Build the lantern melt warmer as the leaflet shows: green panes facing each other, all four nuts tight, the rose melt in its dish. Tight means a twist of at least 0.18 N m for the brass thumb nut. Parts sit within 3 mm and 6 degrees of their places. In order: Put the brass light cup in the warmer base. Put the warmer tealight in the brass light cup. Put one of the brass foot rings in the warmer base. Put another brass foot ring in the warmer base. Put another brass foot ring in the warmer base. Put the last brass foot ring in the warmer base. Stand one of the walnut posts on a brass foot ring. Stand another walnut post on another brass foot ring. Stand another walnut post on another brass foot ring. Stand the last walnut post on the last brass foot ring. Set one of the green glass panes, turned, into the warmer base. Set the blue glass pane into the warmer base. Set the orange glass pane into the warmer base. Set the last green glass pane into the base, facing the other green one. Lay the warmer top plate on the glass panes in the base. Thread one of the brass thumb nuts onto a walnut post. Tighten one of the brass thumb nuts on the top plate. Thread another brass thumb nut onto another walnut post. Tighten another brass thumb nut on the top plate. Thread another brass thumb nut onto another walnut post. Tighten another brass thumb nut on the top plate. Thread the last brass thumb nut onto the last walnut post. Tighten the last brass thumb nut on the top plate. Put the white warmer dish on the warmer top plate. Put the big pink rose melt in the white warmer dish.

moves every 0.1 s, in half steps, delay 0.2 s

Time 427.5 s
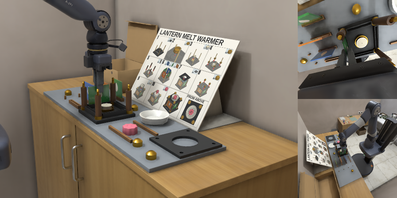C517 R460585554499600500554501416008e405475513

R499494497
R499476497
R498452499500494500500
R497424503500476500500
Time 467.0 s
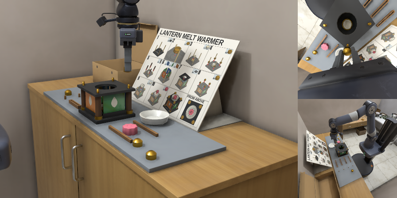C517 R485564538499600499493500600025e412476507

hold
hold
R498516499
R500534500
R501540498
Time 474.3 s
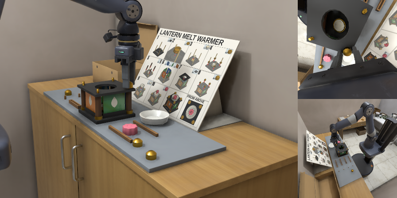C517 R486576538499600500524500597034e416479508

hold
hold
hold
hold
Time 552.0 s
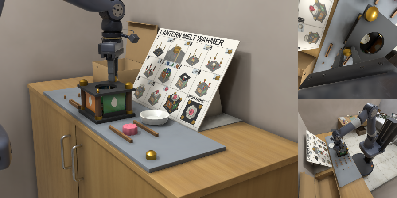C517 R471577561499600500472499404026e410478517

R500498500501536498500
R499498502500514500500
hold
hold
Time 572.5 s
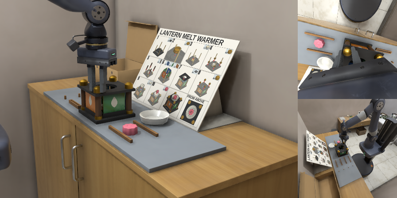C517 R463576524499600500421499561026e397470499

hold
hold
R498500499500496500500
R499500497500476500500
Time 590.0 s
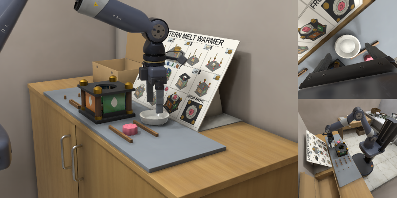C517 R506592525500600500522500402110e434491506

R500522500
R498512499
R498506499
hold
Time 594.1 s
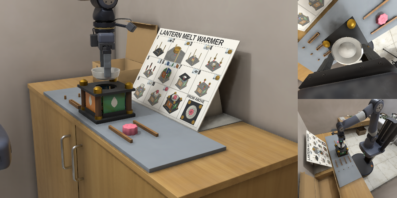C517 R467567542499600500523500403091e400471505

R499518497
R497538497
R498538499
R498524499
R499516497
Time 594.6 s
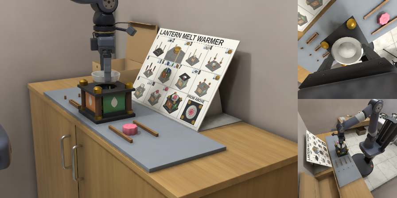C517 R467573542499600500523500403091e402472506

R499512497500500500518
hold
R500500500
hold
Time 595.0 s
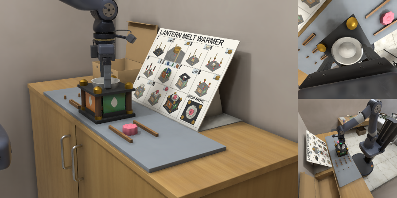C517 R467576542499600500523500403096e403473507

hold
hold
R499482497
R500464494
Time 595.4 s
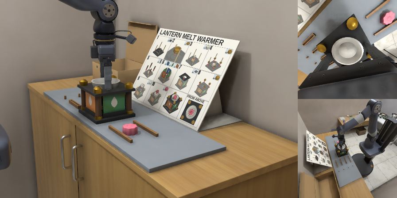C517 R467576542499600500523500403109e404473507

R512458471
R528462444500500500460
R545474415500498500460
R553490394500496500460
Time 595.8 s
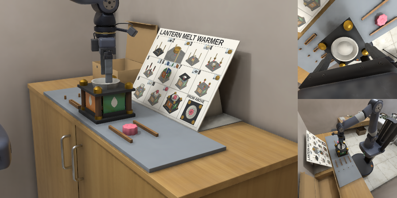C517 R470568536499600500523500403104e401471503

R557512390498496499465
R556534393498496499500
R549560405498496499500
R540578421499496497500
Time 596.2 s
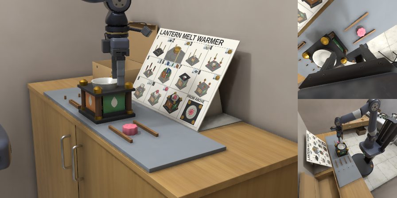C517 R482570514499600500526500403068e408473497

R525578452
R511564479
R503546493500498500500
R500526496
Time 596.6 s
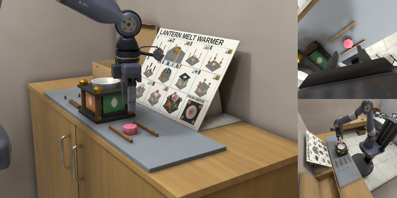C517 R488586502500600500527500404060e418478495

R498512499
hold
hold
hold
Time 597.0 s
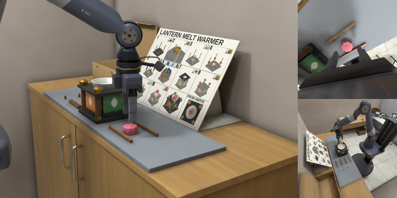C517 R488590502500600500528500404060e420479495

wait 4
R500514500
R500530500
R500534500
R500528500498502499500
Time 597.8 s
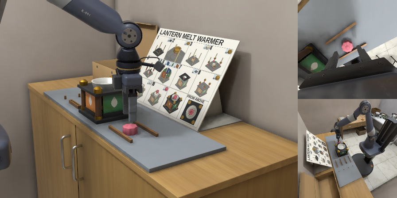C517 R488592502500600500528500404060e422480495

R500518500
R500510500
R498504499
hold
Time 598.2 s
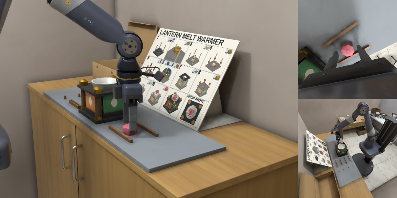C517 R488597502500600499527499404060e424482496

hold
R501500498500500500477
hold
hold
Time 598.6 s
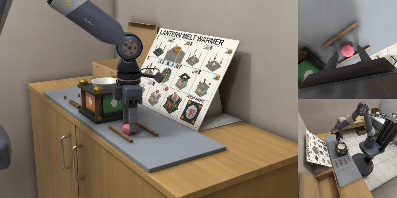C517 R488598502500600499527499404060e425482496

R498498499
hold
hold
R498498499500500500494
hold
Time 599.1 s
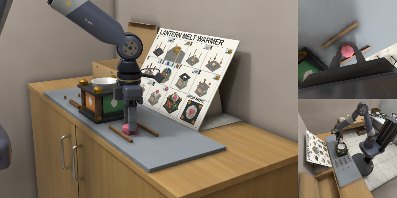C517 R488598502500600499527499404042e425482496

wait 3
R497480501
R496458505
R487430521500502500500
R477412538502504501500
R467406558502506501500
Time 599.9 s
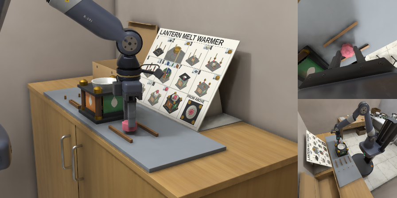C517 R488592503500600499527499404042e419479496

R460412574500506500500
R453422586500506500500
R451430590502508501500
R450444594501508503500
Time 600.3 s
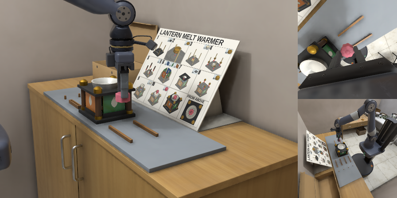C517 R480572517500600499523499403042e405472499

R450460592501506503500
R459482576
R472502551502502501500
R486514529
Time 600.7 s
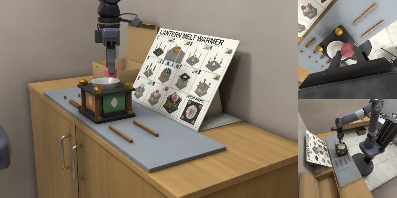C517 R470561537500600499518499402042e399471503

R495516511
R499510502
hold
hold
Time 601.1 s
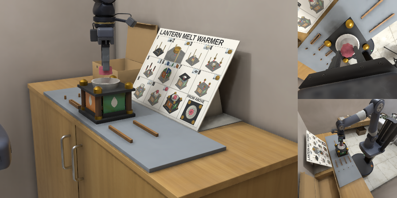C517 R467564543499600500518500402042e399471504

hold
hold
hold
R499500497
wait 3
R501512498
R501524498
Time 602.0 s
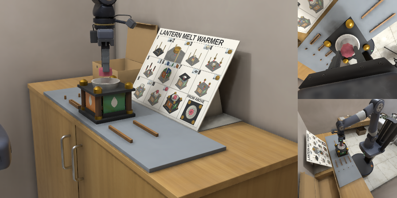C517 R467564542499600500518500402042e399471504

R500526500
R498520499
R499518497
R499518497
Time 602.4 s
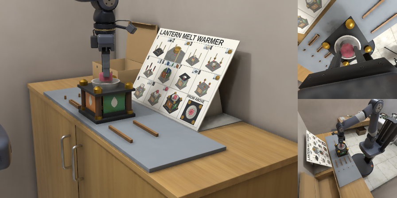C517 R467569542499600500518500402042e401472505

R500514500
R500508500500500500514
R501504498500500500511
hold
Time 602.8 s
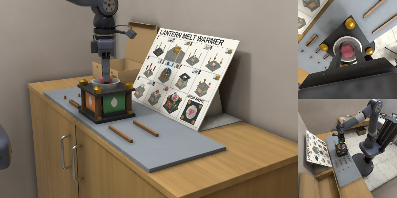C517 R467572542499600500518500402044e402472506

R498500499
hold
hold
hold
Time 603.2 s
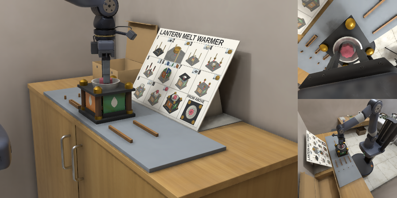C517 R467573542499600500518500402053e402472506

R499480497
R497456497
R487426490
R475404483
R464402478501500498500
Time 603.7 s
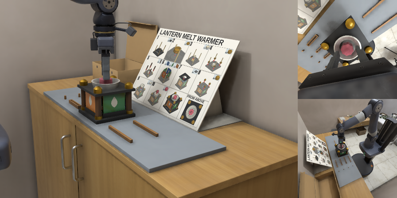C517 R467567542499600500518500402053e398471504

R458416476
R462446477
R473474482
R487492490
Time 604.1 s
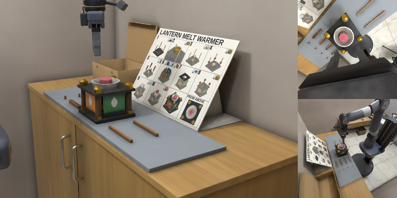C517 R459547538500600500518500402053e385467497

hold
hold
hold
hold
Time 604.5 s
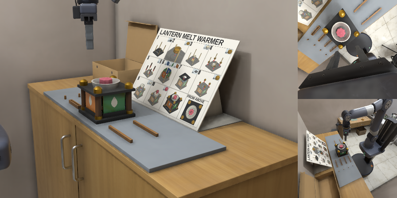C517 R456545536500600500518500402053e384467496

hold
hold
hold
hold
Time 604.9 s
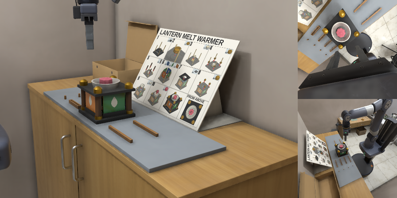C517 R456545536500600500518500402053e384467496

hold
hold
hold
hold
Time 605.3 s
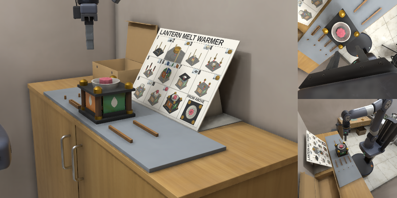C517 R456545536500600500518500402053e384467496

done
